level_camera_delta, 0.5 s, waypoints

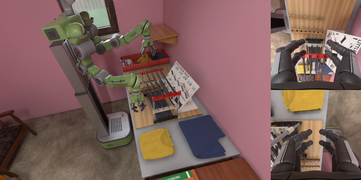R -69 711 610, 0 100 0, -98 0 -20, 18, tips 19 -17 147, 18 17 147, -18 17 146, -18 -17 146. L 48 551 1097, 2 100 1, 98 -2 22, 60, tips 18 38 146, 18 -38 146, -18 -37 146, -18 38 147. Base. Camera 952, -9 66 75, 99 13 0

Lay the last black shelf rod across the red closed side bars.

R489501437500500500541t500480500i500520500m500521500r500479500 L500500500500500500501t500500500i500500500m500499500r500500500
